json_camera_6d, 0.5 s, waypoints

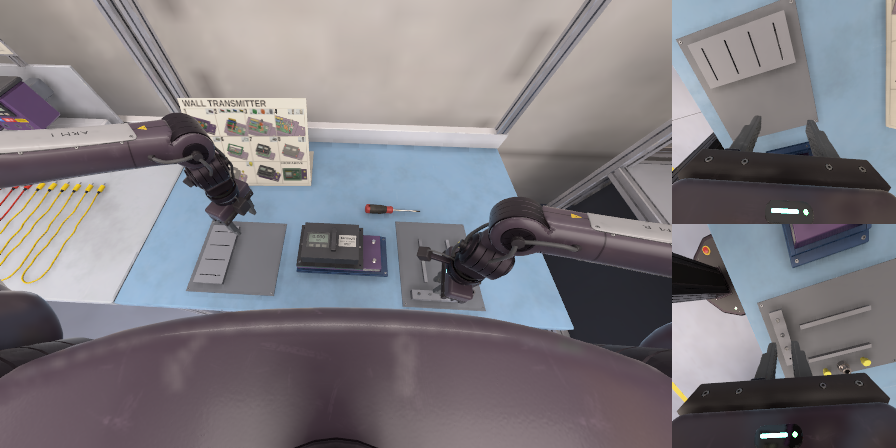R 266 158 580, 0 49 87, 26 -84 48, 20. L -263 -9 644, 0 49 87, 41 -79 45, 64. Base. Head 0 60. Camera 691, 0 -49 -87
{"right": {"position": [0.266, 0.158, 0.580], "rotation": [-0.967, -0.223, 0.124, 0.256, -0.842, 0.475], "gripper": 0.020}, "left": {"position": [-0.263, -0.009, 0.644], "rotation": [-0.912, -0.355, 0.206, 0.410, -0.795, 0.447], "gripper": 0.064}, "base": [0.000, 0.000, 0.000], "head": [0.001, 1.051]}

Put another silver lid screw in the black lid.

{"right": {"position": [0.302, 0.186, 0.616], "rotation": [-0.950, -0.271, 0.155, 0.312, -0.826, 0.468], "gripper": 0.020}, "left": {"position": [-0.264, -0.008, 0.645], "rotation": [-0.911, -0.359, 0.201, 0.412, -0.792, 0.451], "gripper": 0.064}, "base": [0.000, 0.000, 0.000], "head": [0.002, 1.051]}
